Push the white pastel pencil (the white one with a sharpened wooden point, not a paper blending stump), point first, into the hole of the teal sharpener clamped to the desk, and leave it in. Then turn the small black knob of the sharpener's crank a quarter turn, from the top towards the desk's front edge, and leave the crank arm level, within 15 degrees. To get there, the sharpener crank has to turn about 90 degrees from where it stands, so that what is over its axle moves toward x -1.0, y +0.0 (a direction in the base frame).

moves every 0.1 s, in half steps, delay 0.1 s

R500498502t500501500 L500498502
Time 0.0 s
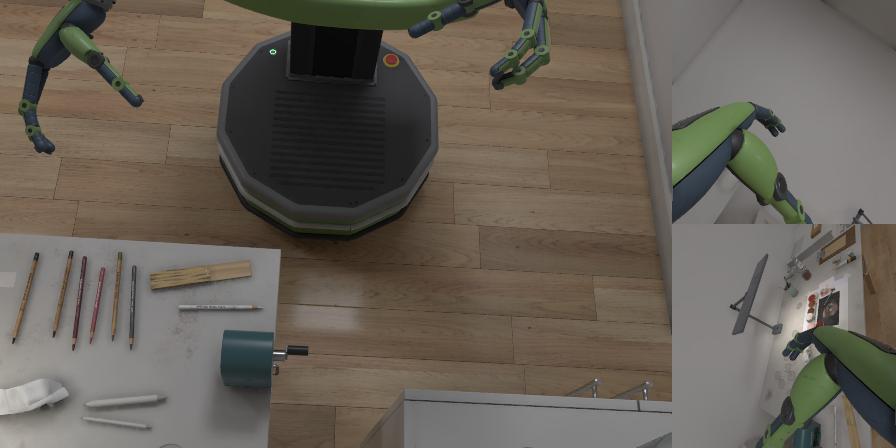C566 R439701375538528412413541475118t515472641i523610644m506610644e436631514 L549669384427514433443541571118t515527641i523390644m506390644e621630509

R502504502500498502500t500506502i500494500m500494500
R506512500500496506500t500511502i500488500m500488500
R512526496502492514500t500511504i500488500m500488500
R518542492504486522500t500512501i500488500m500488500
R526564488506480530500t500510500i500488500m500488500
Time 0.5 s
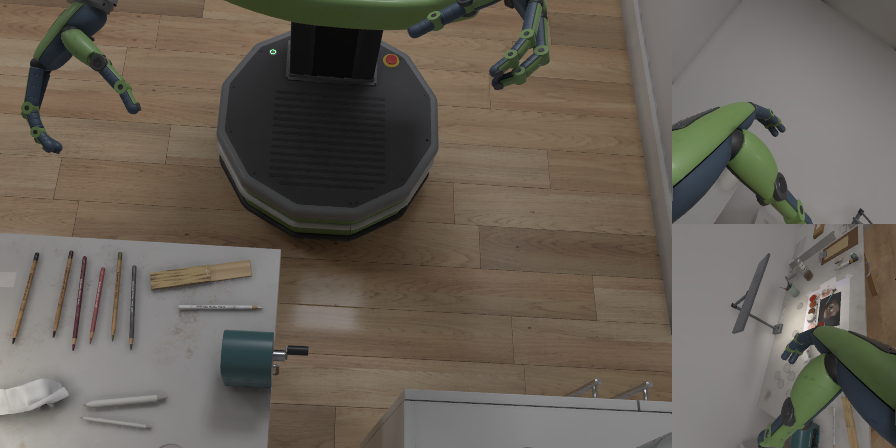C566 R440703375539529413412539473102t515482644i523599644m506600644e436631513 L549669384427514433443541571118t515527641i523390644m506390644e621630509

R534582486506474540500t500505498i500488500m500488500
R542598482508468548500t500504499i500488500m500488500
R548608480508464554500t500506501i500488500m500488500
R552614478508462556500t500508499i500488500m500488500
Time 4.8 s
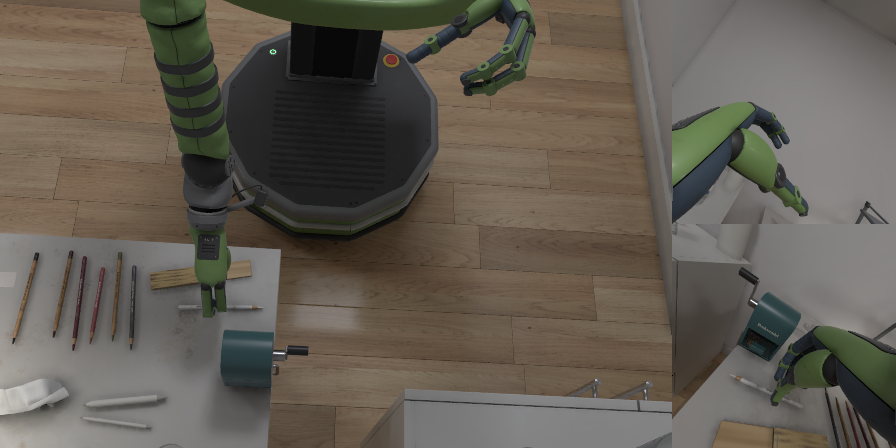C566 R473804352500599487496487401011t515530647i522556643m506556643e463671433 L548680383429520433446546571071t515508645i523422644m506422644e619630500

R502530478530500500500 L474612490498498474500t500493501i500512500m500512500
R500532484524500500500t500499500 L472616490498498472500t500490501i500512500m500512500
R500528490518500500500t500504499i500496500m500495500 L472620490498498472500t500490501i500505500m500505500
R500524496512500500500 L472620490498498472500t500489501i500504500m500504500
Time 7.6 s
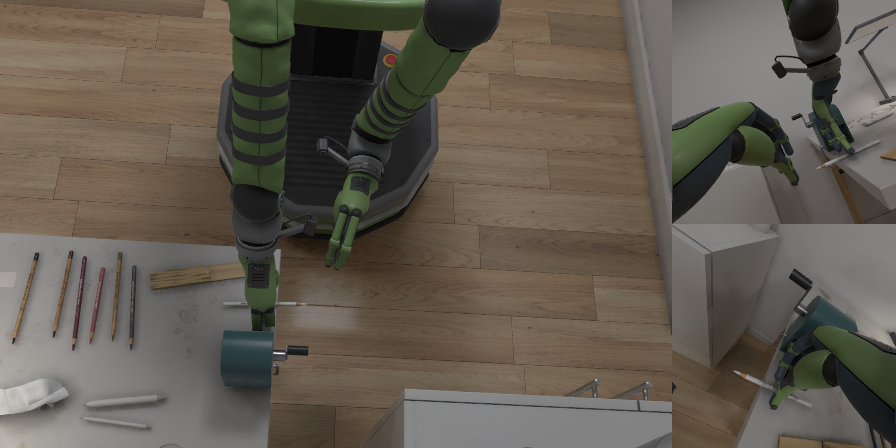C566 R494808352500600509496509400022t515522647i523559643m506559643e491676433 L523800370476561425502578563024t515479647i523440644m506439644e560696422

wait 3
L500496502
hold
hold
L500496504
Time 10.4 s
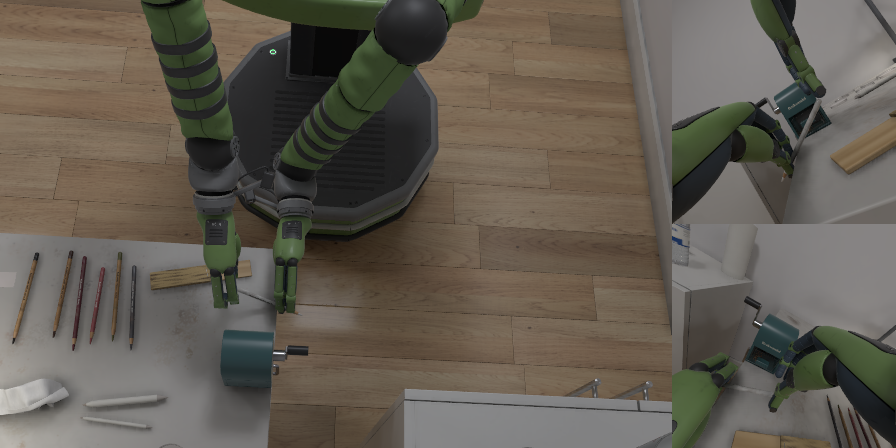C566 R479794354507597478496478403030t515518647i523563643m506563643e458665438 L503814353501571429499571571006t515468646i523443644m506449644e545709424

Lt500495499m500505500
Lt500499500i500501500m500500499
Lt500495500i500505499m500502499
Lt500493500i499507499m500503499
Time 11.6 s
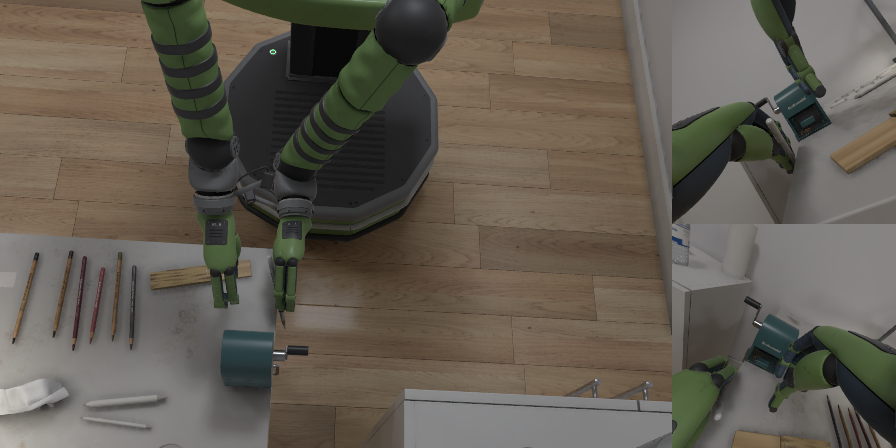C566 R480794354507597478496478403030t515518647i523563643m506563643e458665438 L503814353501571429499571571000t515462645i523448643m506454644e545709424

L498476502494502500500
L496466504488502500500
L492458504478504500500
L490454506470504500500
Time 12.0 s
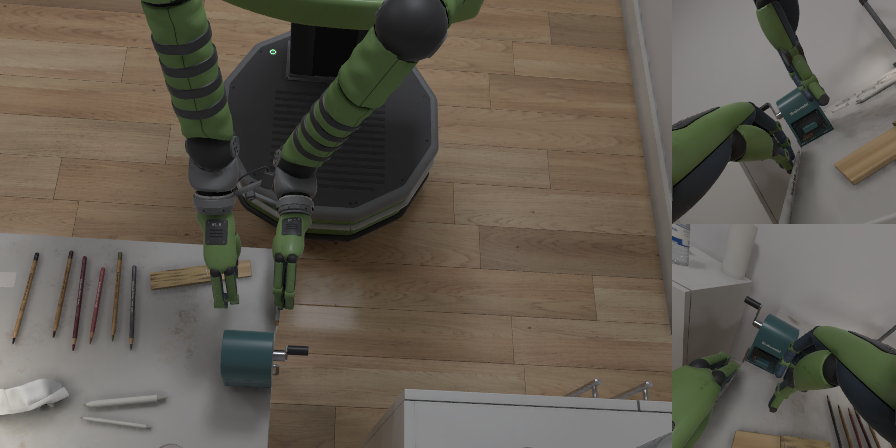C566 R480794354507597478496478403030t515518647i523563643m506563643e458665438 L502810353501568427500573568000t515462645i523449643m506454644e545708425

L488458506466506500500t500497500i500501500
L486462506464506500500t500496500
L490470506470506502500t500495500i500502500
L492478504478504502500t500494499i499502499m500503499
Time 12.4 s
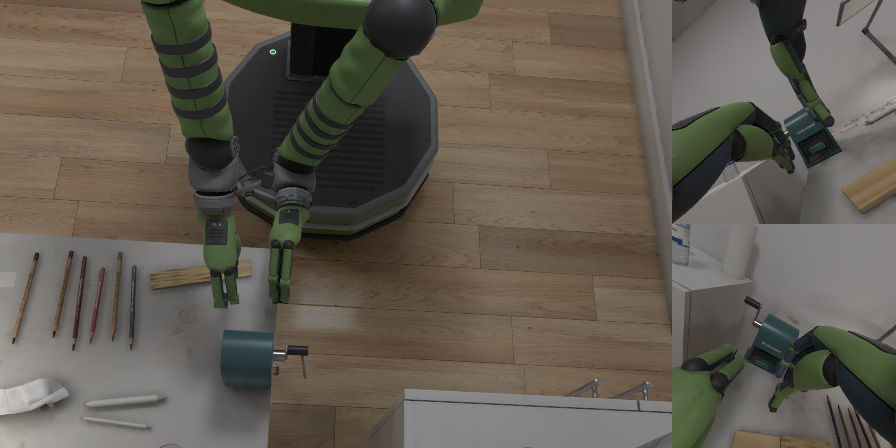C566 R480794354507597478496478403030t515518647i523563643m506563643e458665438 L499802353498552415502586552000t515462646i523449643m506454644e540710427

L498486502
L500492502494500500500t500494499i499502499
L500496502t500497500i501500500
Li501500500
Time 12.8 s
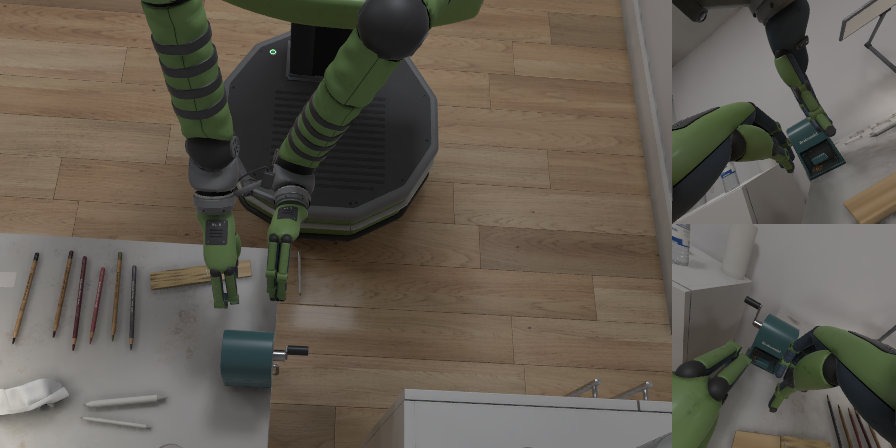C566 R480794354507597478496478403030t515518647i523563643m506563643e458665438 L499800353497547412502588547000t515461645i522450643m507454644e539711428

hold
L502498502i499501500
Lt500497499m499502499
hold
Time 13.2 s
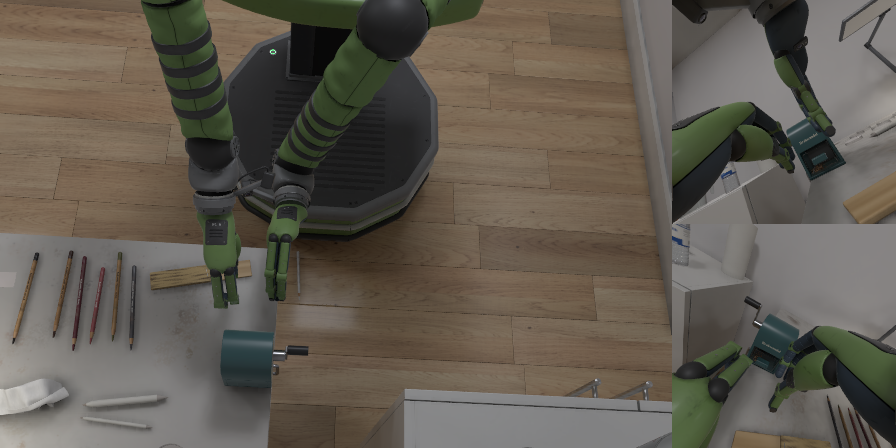C566 R480794354507597478496478403030t515518647i523563643m506563643e458665438 L499801353497547412502588547000t515462646i523449643m506454644e538711428

L504498502
hold
hold
hold
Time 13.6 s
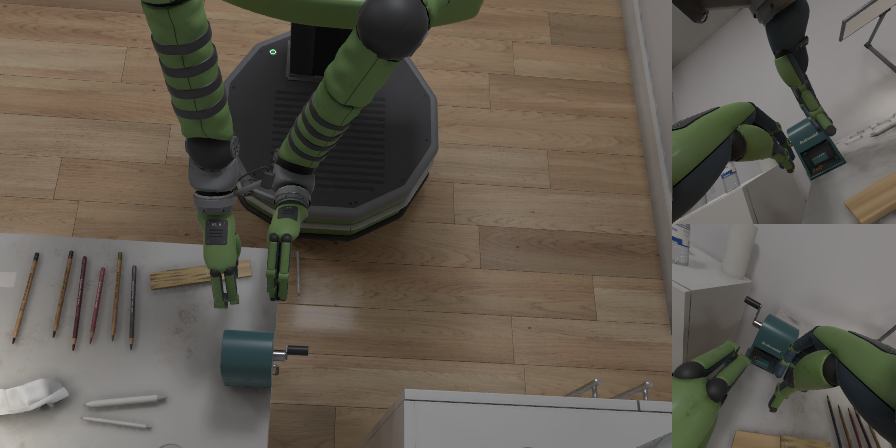C566 R480794354507597478496478403030t515518647i523563643m506563643e458665438 L499801353497547412502588547000t515461645i522449643m506454644e539711428

L510496502504500500500t501500500i501500500m500500499
L520492504510500500500t500509501i501494500m500492500
L540488508520500500500t500520501i501487500m500482501
L558484512530500500500t499521501i500486501m500485500
L578480518540500498500m500489499
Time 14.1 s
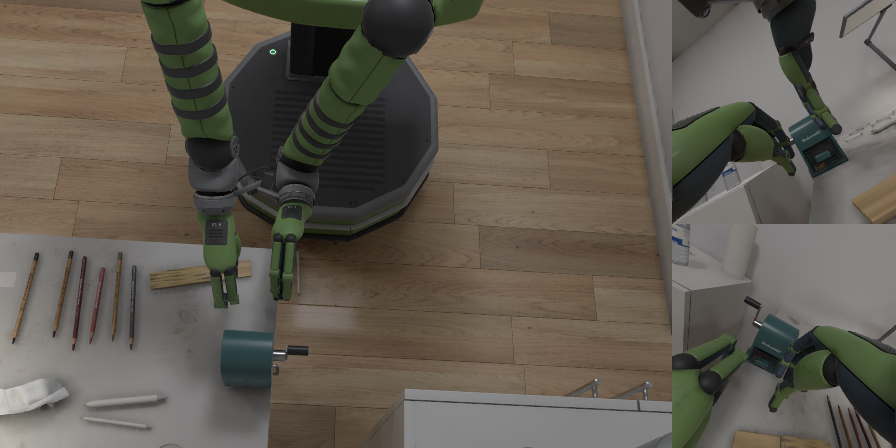C566 R480794354507597478496478403030t515518647i523563643m506563643e458665438 L502800354497551414502586551010t516469646i524443643m506445644e541708427

L592476526548500498500m500495499
L600476532552500498500i500499500
L602478538554500498500
L602482544556500498500
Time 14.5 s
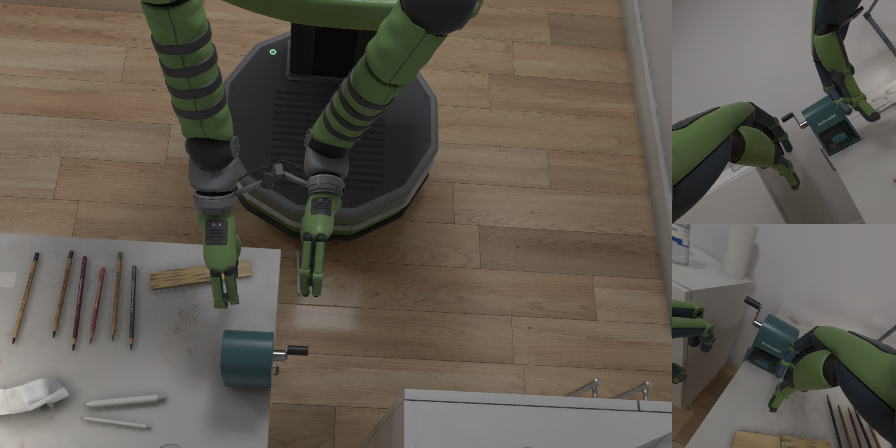C566 R480794354507597478496478403030t515518647i523563643m506563643e458665438 L515798358498570429503571570034t515484646i523434644m506434643e554690426

L598484548556500498500
L594484550558498498500
L590486548556498498500
L584488546556500498500
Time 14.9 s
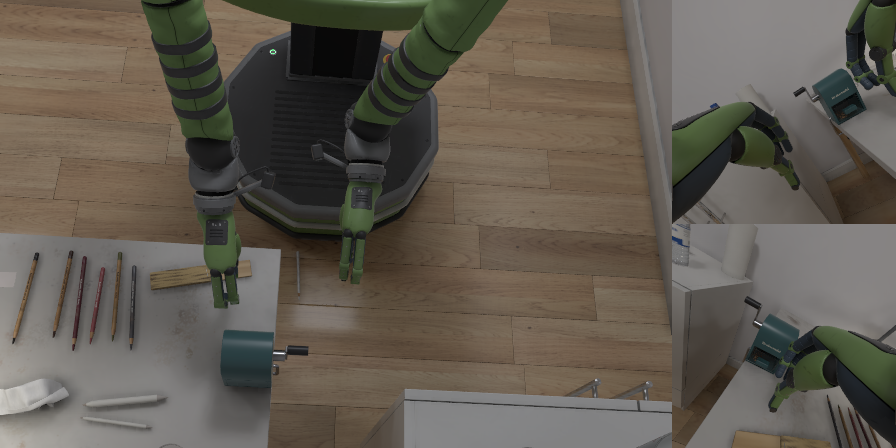C566 R480794354507597478497478403030t515518647i523563643m506563643e458665438 L532797366498589454503546589035t515484646i523434644m506434643e571673429

L578492544554500498500
L564494540550500498500
L552494532544500498500
L538494524534500500500
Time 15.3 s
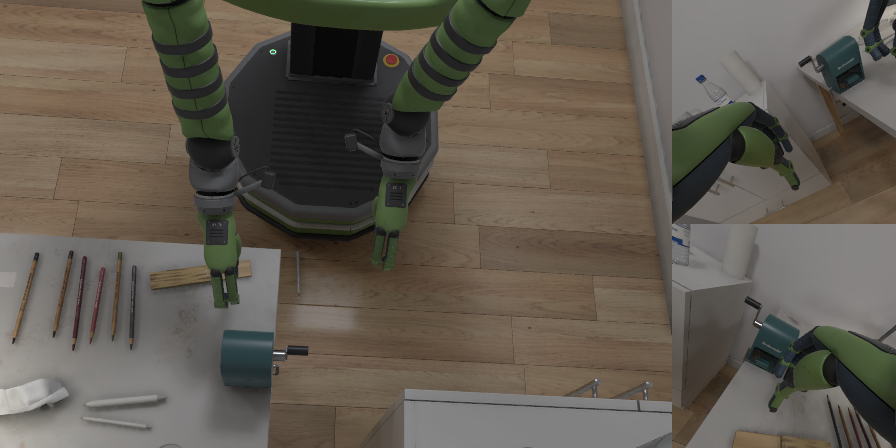C566 R480794354507597478497478403030t515518647i523563643m506563643e458665438 L545796375500599483503517599035t515484646i523434644m506434643e583661436

L526496516524500500500
hold
hold
L502498502
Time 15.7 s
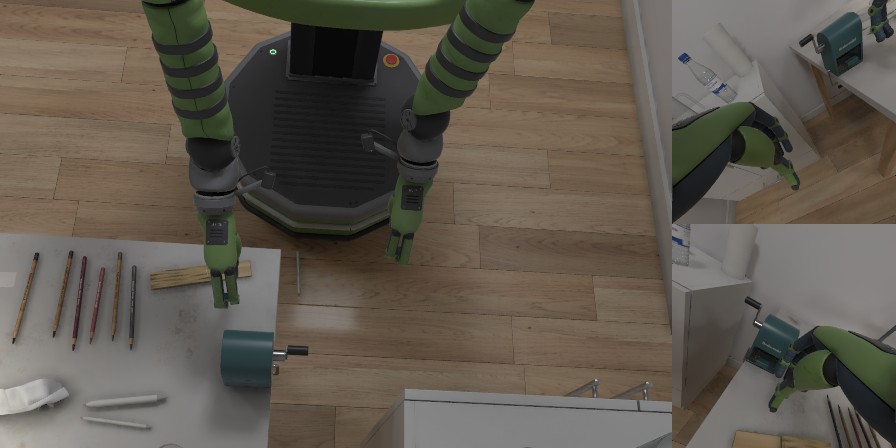C566 R480794354507597478497478403030t515518647i523563643m506563643e458665438 L550796379500600500503500600035t515484646i523434644m506434643e584657440

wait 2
R500496502
L500500502
L500504502
Re490508502 L500506502e504512498
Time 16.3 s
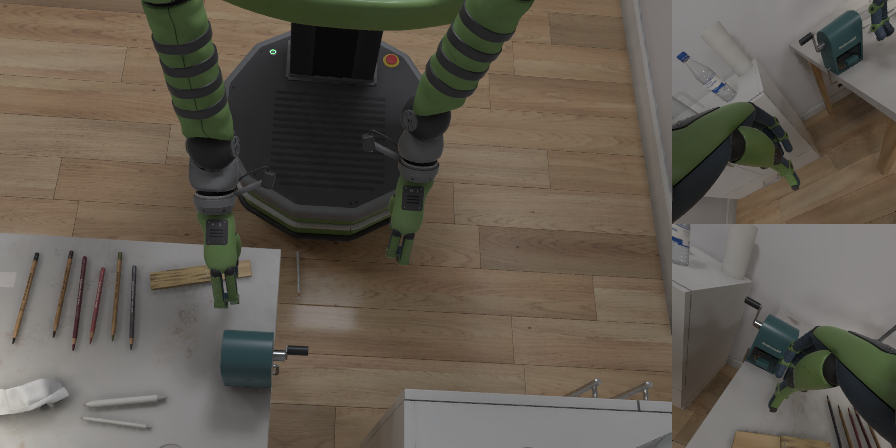C566 R480794354507597478496478403030t515518647i523563643m506563643e458665438 L550796379500600500503500600035t515484646i523434644m506434643e584657440

L502510502e504516498
Re492510508 L502512502e504518500
Re498508510 L500516502e500520500
Re502508510 L500518502e500522498
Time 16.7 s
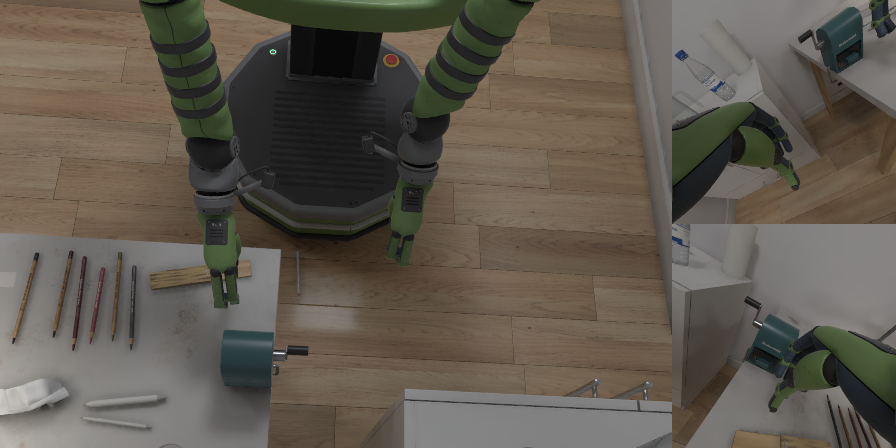C566 R480794354507597478496478403030t515518647i523563643m506563643e457666440 L550798379500600500503500600035t515484646i523434644m506434643e584659440

Re502510512 L500522502e498526498
Re504510512 L500524502e498528498
Re502512516 L500528502e498532498
Re504512518 L500532502e500534498
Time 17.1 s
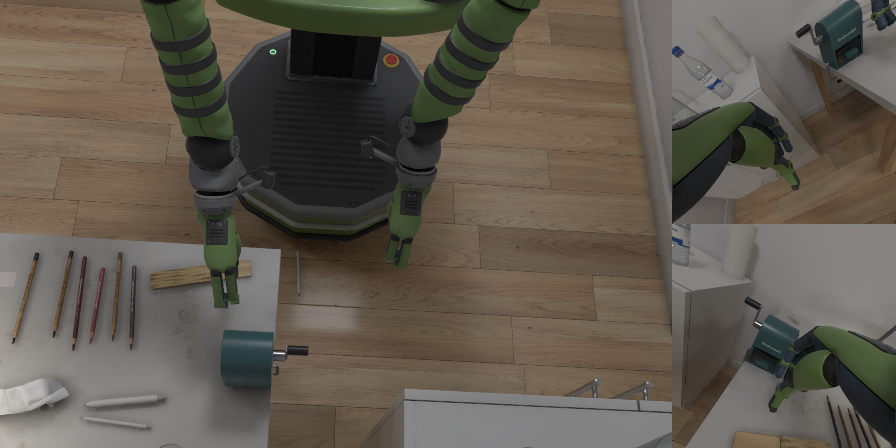C566 R480794354507597478497478403030t515518647i523563643m506563643e457667441 L550801379500600500503500600035t515484646i523434644m506434643e584662440

Re504514520 L500534500e500538498
Re504516520 L500536500e500540500
R500496500e504516522 L500538502e498542500
Re504518524 L500540502e498544500
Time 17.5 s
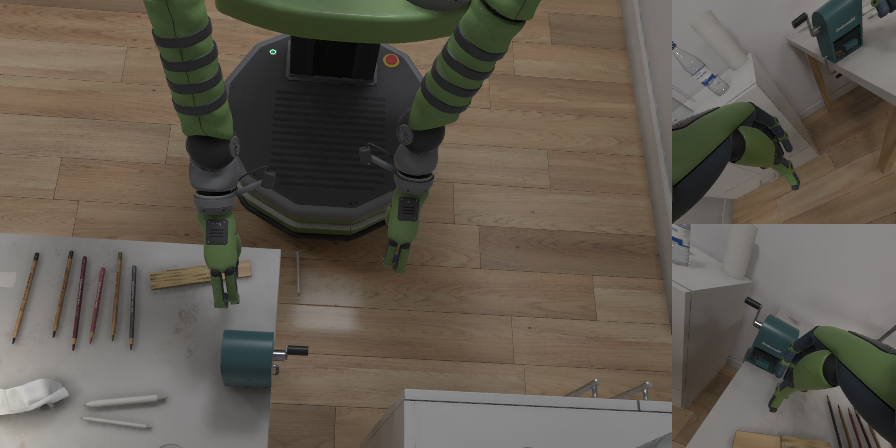C566 R480794354507597478497478403030t515518647i523563643m506563643e457668445 L550807379500600500503500600035t515484646i523434644m506434643e584668440

Re506520526 L500542502e500546500
Re508520528 L502546502e500550498
Re508522528 L502548502e500552498
R500496502e508524530 L500550502e498552498
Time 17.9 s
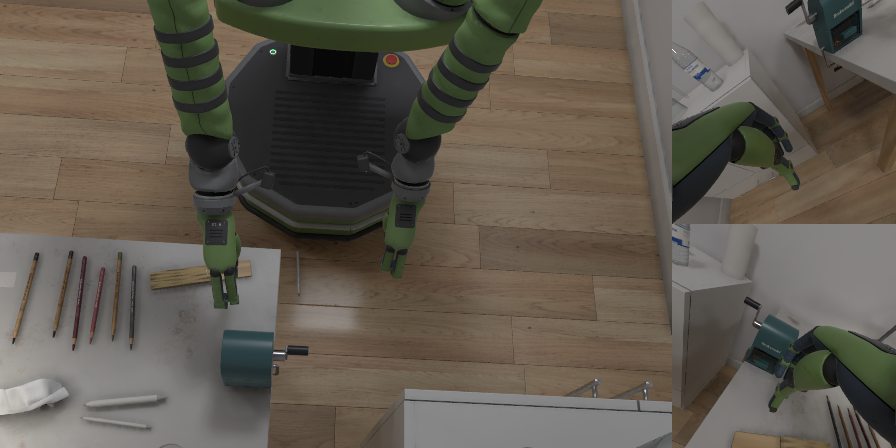C566 R480794354507597478497478403030t515518647i523563643m506563643e458671449 L550814379500600500503500600035t515484646i523434644m506434643e584676440

Re510526530 L500552502e498554498
Re510526532 L500554502e498556498
Re512528530 L500554502e500558498
Re512528530 L500556500e500558496
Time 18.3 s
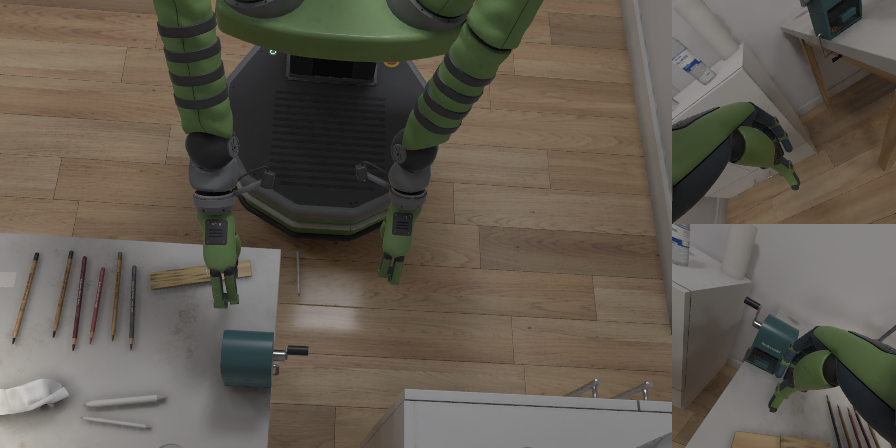C566 R479794354507597478496478403030t515518647i523563643m506563643e459675454 L550823379500600500503500600035t515484646i523434644m506434643e584684440

Re514530530 L500558500e500560494
Re516530530 L500558500e500560494
Re516532530 L500560502e500560494
Re518532530 L500558502e500560496
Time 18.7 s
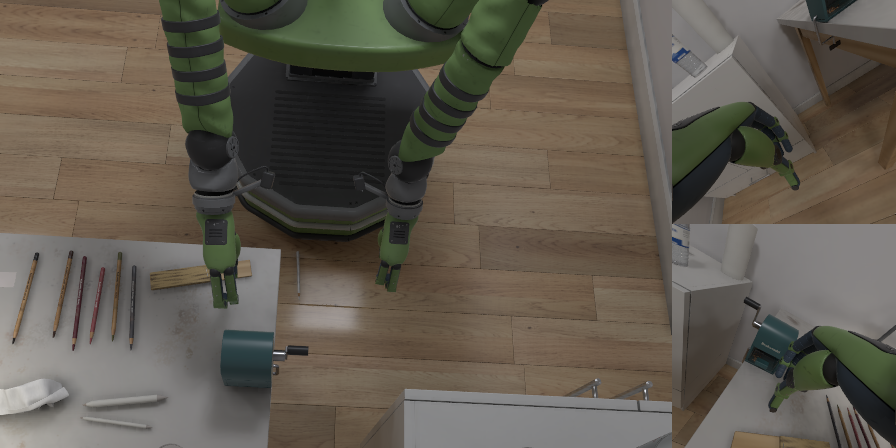C566 R479794354507597478497478403030t515518647i523563643m506563643e461680459 L550833379500600500503500600035t515484646i523434644m506434643e584694439

Re520534530 L500556502e500558496
Re520534530 L500552502e500556498
Re522536528 L500552502e500556498
Re522536528 L500552502e500554500
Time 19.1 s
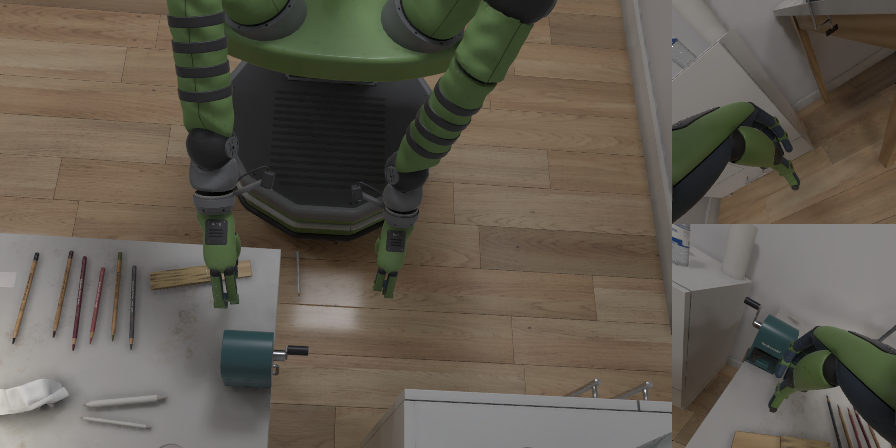C566 R479794354507597478496478403030t515518647i523563643m506563643e464685465 L550842379500600500503500600035t515484646i523434644m506434643e584703439

Re524538528 L500554502e500556498
Re526538526 L502554502e500556498
R502498502e528538524 L502552502e500554498
Re528538524 L502548500e498550500
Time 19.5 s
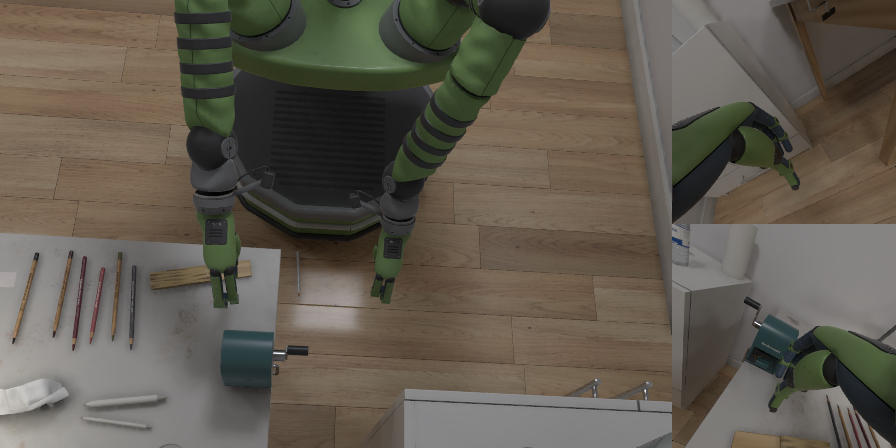C566 R479794354507597478496478403030t515518647i523563643m506563643e467691470 L550851379500600500503500600035t515484646i523434644m506434643e584712439

Re524540524 L500548500e498552500
R500498502500500500500e522542524 L500550500e500554500
Re524542526 L500552502e500554500
Re524544522 L500550502e500554500
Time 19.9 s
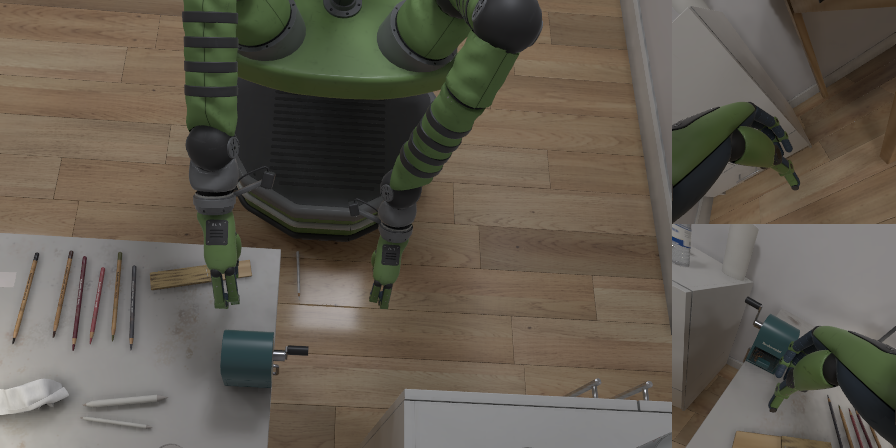C566 R480794354507597478497478403030t515518647i523563643m506563643e471697474 L550860379500600500503500600035t515484646i523434644m506434643e584721439

Re522546520 L500552502e500556500
Re522548520 L500552502e500556500
Re520548520 L500554502e500556500
Re520548518 L500552500e498556500
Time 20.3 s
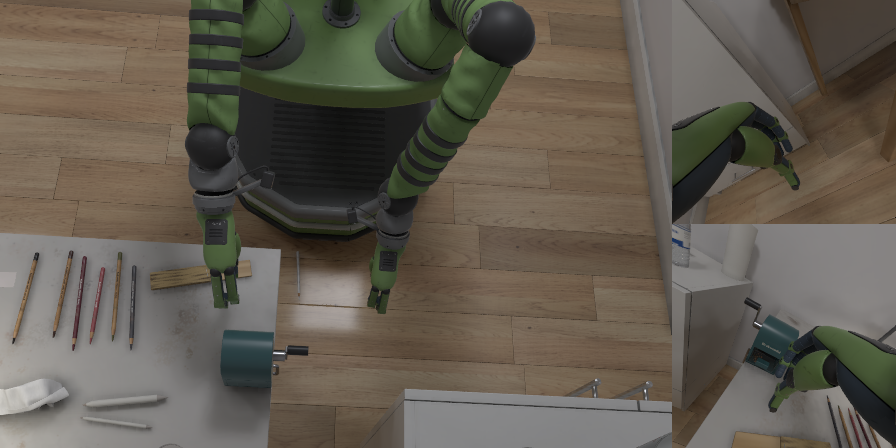C566 R480794354507597477497478403030t515518647i523563643m506563643e475704478 L550869379500600500503500600035t515484646i523434644m506434643e584730439

R500498502e518548516 L500550500e498554500
Re516548516 L500548500e500552502
Re514550514 L500546502e500552502
Re514550514 L500544502e500550504
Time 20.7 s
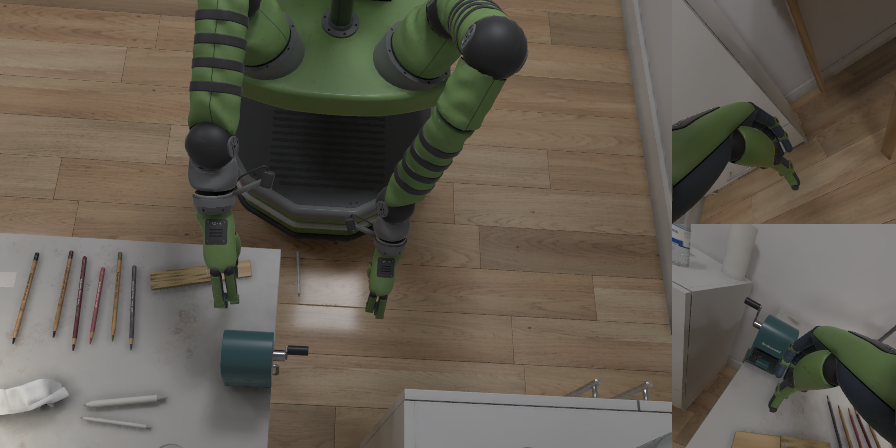C566 R480794354507597477497478403030t515518647i523563643m506563643e478714482 L550878379500600500503500600035t515484646i523434644m506434643e584740439

Re512548512 L500542502e498546504
Re510544510 L500540500e498544504
Re508540508 L500536500e498540502
Re508536506 L500534500e500538500
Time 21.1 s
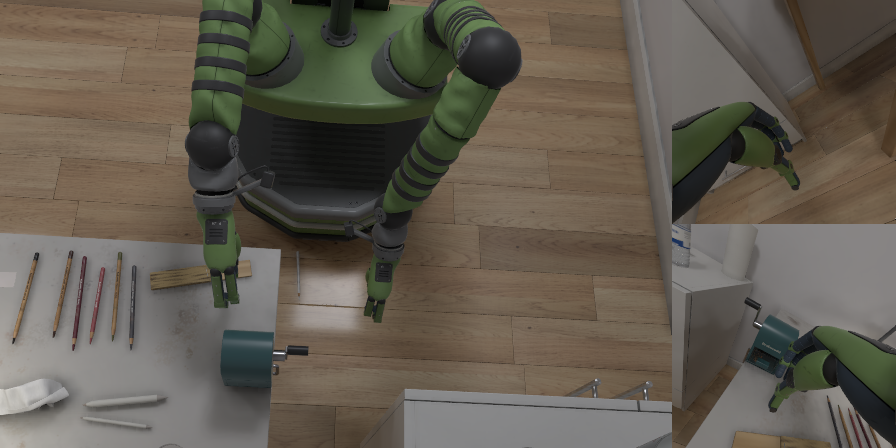C566 R480794354507597477497478403030t515518647i523563643m506563643e480722484 L550886379500600500503500600035t515484646i523434644m506434643e584748440

R500500502e506532504 L500530500e500534498
Re506528504 L500528502e500532498
Re504526502 L500526502e500528498
Re504524502 L500524502e500526498
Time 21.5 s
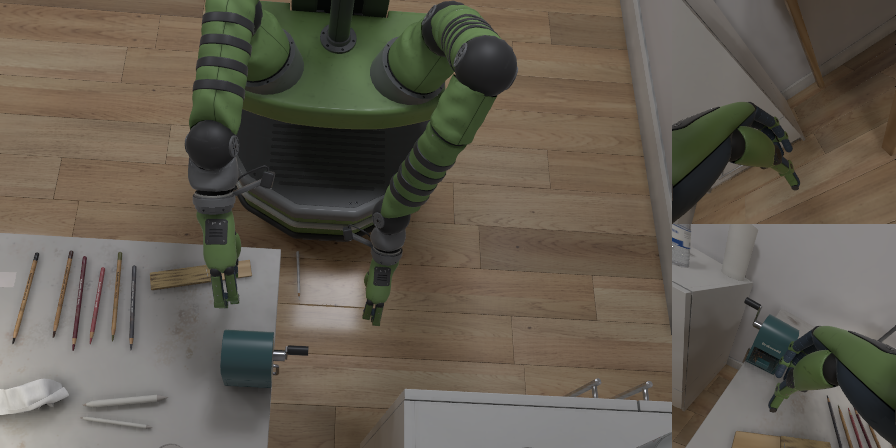C566 R480794354507597477497478403030t515518647i523563643m506563643e481725485 L550890379500600500503500600035t515484646i523434644m506434643e584752440

L500520500e500524498
L500516500e500520498
L500514500e500516498
R500500502 L500510502e500512498
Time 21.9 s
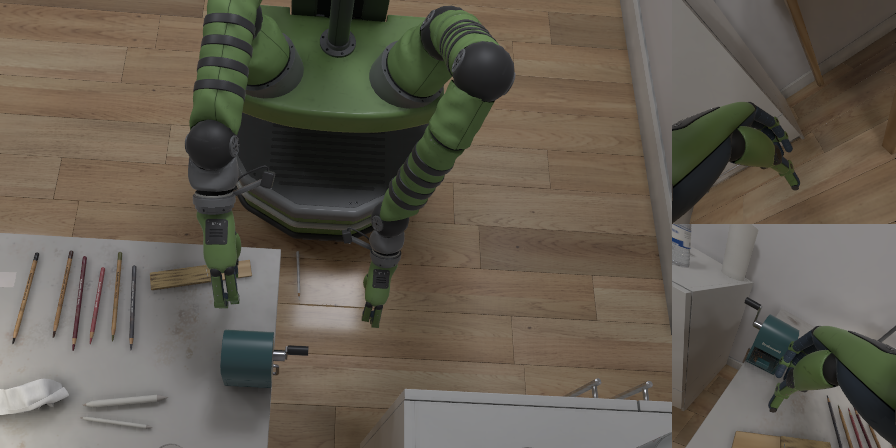C566 R480794354507597477497478403030t515518647i523563643m506563643e481730485 L550894379500600500503500600035t515484646i523434644m506434643e584756440

L500508502e498510498
hold
hold
hold
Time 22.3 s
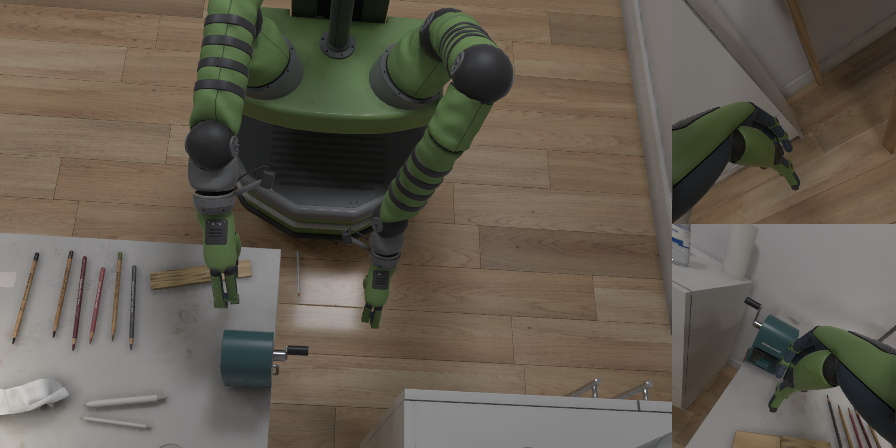C566 R480794354507597477497478403030t515518647i523563643m506563643e481730486 L550896379500600500503500600035t515484646i523434644m506434643e584757440

Lt500499500i500502499
L500508504500504500500t500496500i500505499m500504500
L496518508498510502500i500504500
L492536516498520502500t500499500i499500500m500499500
L484552524496530504500t500495501i499502500m500501500
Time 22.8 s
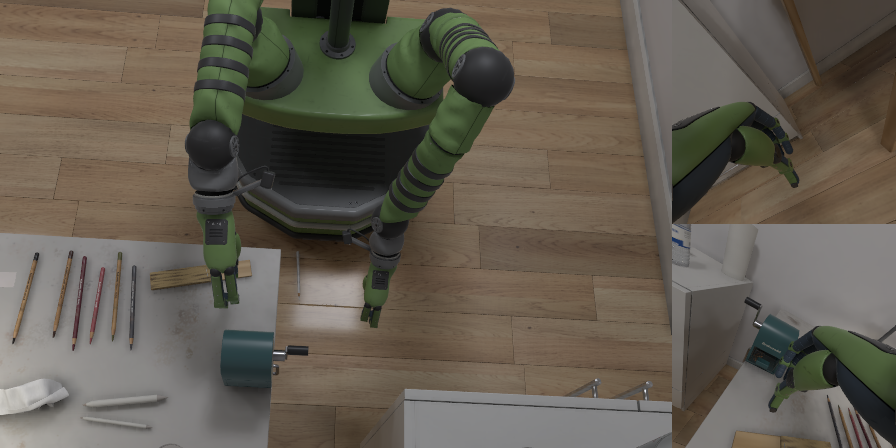C566 R480794354507597477497478403030t515518647i523563643m506563643e481730486 L550897380500600500506500600027t515480647i523438644m506437643e585758439

L478572536496540504500t500499500i500501500m500502500
L470588546494548506500t500497500i500502500m500501500
L464600554494554508500t500494500i500504499m500502500
L460606560494556508500t500501499i500499500
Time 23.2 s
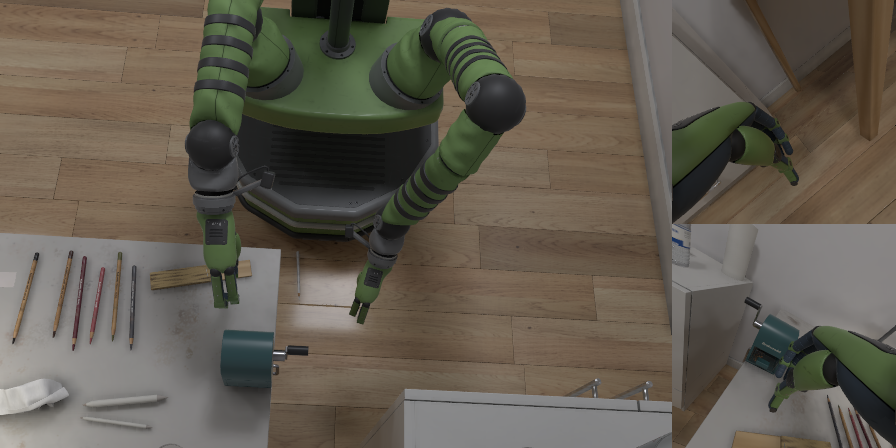C566 R480794354507597477497478403030t515518647i523563643m506563643e481730486 L545911387497600497532504595022t515476647i523440643m506437643e595771429

L456606564494556508500
L454606566494554508500t500505500i500498501
L452606568494554508500t500503500e534628454
L452606568494552508500e524630460
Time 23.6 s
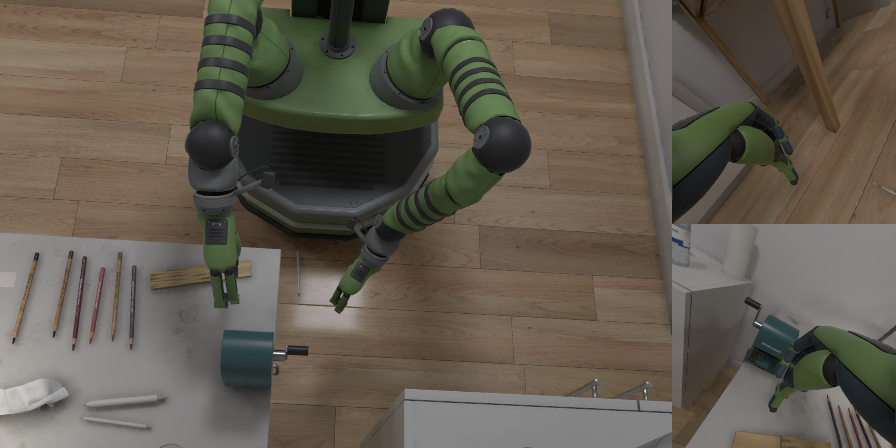C566 R480794354507597477497478403030t515518647i523563643m506563643e481730486 L539927396493600496557508582025t515479647i523438644m506439643e600786422

L452606568494552506500e520632468
L452604566494552506500e512628474
L454606566494552506500
L454606564494552506500
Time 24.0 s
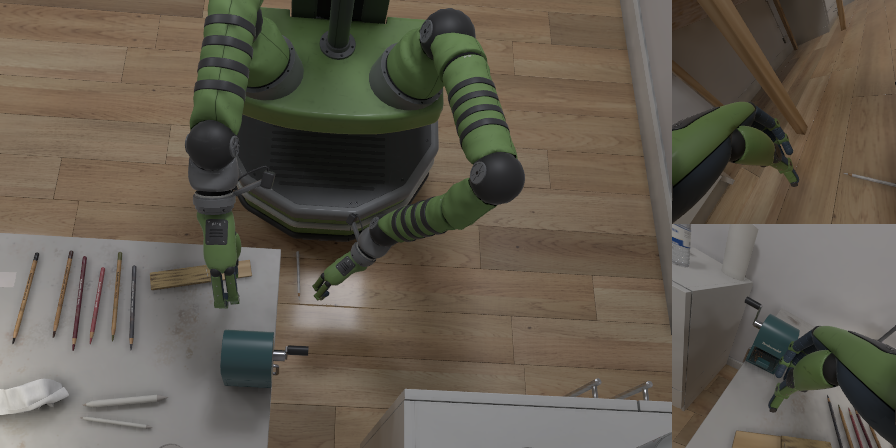C566 R480794354507597477497478403030t515518647i523563643m506563643e481730486 L529947408488599495580513558025t515479647i523439644m506439643e603811415

L456610564494550506500
L458610560494550506500
L460610558494550506500
L464608552496550506500
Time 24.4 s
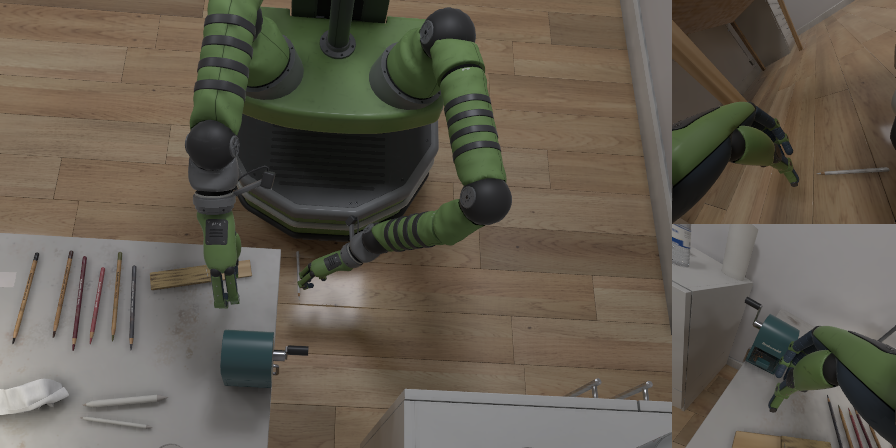C566 R480794354507597477497478403030t515518647i523563643m506563643e481730486 L523963417484599496592516536025t515479647i523439644m506439643e602827414

L468596544496544506500
L476582534496538504500
L482560526496528504500
L488542518498520502500
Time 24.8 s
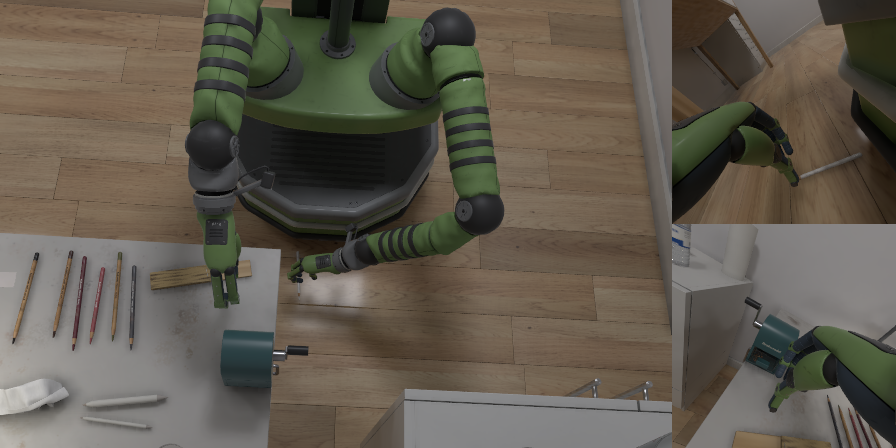C566 R480794354507597477497478403030t515518647i523563643m506563643e481730486 L517978424480598498597520512025t515479647i523439644m506439643e605848417

L494522510
hold
hold
hold
